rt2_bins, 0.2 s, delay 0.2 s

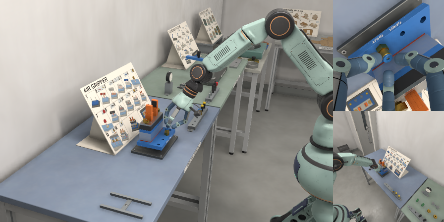R 594 131 100, 41 25 -88, 75 44 48, 22, tips 0 -19 145, 16 9 145, -17 10 145. Base. Camera 164 1418 768, 30 -86 -41, -94 -34 3

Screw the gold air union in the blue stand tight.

0 128 128 128 128 128 128 203 128 128 128 128 128 128 128 128 128 128 128 128
